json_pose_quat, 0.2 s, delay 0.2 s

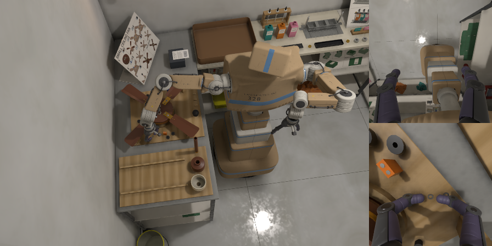R 140 -697 10, 0 0 -100, 71 -70 0, 22, tips 0 -20 130, 0 19 130. L 282 92 152, 0 0 -100, 0 -100 0, 126, tips 0 75 146, 0 -74 147. Base. Camera 971 -473 1754, -46 -1 -89, 11 99 -7
{"right": {"position": [0.140, -0.697, 0.010], "rotation": [0.002, -0.923, -0.385, 0.000], "gripper": 0.022, "thumb": [0.000, -0.020, 0.130], "index": [0.000, 0.019, 0.130]}, "left": {"position": [0.282, 0.092, 0.152], "rotation": [0.000, -1.000, 0.000, 0.001], "gripper": 0.126, "thumb": [0.000, 0.075, 0.146], "index": [0.000, -0.074, 0.147]}, "base": [0.000, 0.000, 0.000]}

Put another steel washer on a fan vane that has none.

{"right": {"position": [0.140, -0.698, 0.010], "gripper": 0.011, "thumb": [0.000, -0.014, 0.130], "index": [0.000, 0.014, 0.130]}}
